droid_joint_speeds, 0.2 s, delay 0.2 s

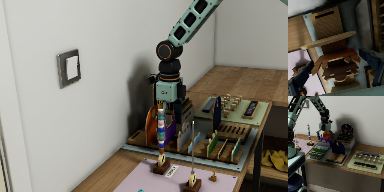R joints 0 47 -2 93 2 39 -6, 569 -9 55, 0 0 -100, 6 -100 0, 138. Torso joints 397. Camera 89 1000 561, 47 -82 -32, -87 -49 -3

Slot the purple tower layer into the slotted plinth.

[0.01, 0.03, 0.00, -0.01, 0.00, -0.02, -0.01, 0.00, 0.000]
